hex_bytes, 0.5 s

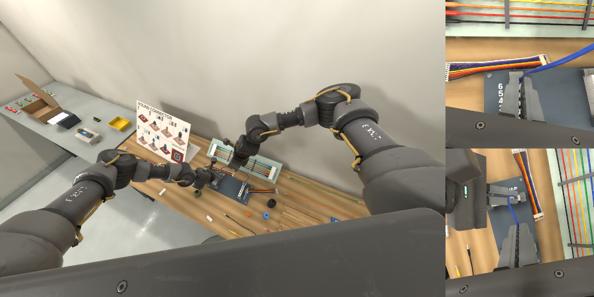R 45 651 372, -25 96 12, 43 0 90, 2. L -14 765 385, 42 77 49, 76 0 -65, 5. Base. Camera 829, 0 80 59, 100 0 0

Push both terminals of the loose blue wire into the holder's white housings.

800800800800800800FFF7EB7FC804800800800FFF800800800
